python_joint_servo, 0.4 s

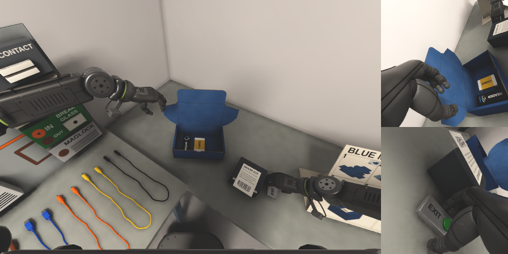R joints 29 86 -83 106 132 -11 -99, 335 -365 16, 18 -10 -98, 45 89 0, 54, tips 13 6 105, 18 72 105, 3 72 105, -10 72 102, -23 73 92. L joints 90 57 -92 109 101 -41 -27, 521 124 293, 20 -13 -97, -32 93 -18, 29, tips 12 -18 104, 18 -60 105, 3 -60 105, -11 -61 102, -23 -63 92. Torso joints 801. Base. Head 0 50. Camera 130 -1 667, 64 0 -77, 0 -100 0
right.servo_j([0.511, 1.498, -1.441, 1.856, 2.305, -0.184, -1.731])
right.gripper.move(0.054)
right.move_thumb(0.013, 0.006, 0.105)
right.move_index(0.018, 0.072, 0.105)
right.move_middle(0.003, 0.072, 0.105)
right.move_ring(-0.010, 0.072, 0.102)
right.move_little(-0.023, 0.073, 0.092)
left.servo_j([1.566, 0.996, -1.601, 1.900, 1.760, -0.712, -0.471])
left.gripper.move(0.029)
left.move_thumb(0.012, -0.018, 0.104)
left.move_index(0.018, -0.060, 0.105)
left.move_middle(0.003, -0.060, 0.105)
left.move_ring(-0.011, -0.061, 0.102)
left.move_little(-0.023, -0.063, 0.092)
torso.move(0.801)
base.move(0.000, 0.000, 0.000)
head.move(0.000, 0.872)

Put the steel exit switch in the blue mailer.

right.servo_j([0.524, 1.489, -1.451, 1.855, 2.267, -0.180, -1.693])
right.gripper.move(0.041)
right.move_thumb(0.013, 0.012, 0.105)
right.move_index(0.018, 0.064, 0.105)
right.move_middle(0.003, 0.064, 0.105)
right.move_ring(-0.010, 0.064, 0.102)
right.move_little(-0.024, 0.064, 0.092)
left.move_thumb(0.013, -0.018, 0.104)
left.move_index(0.018, -0.061, 0.105)
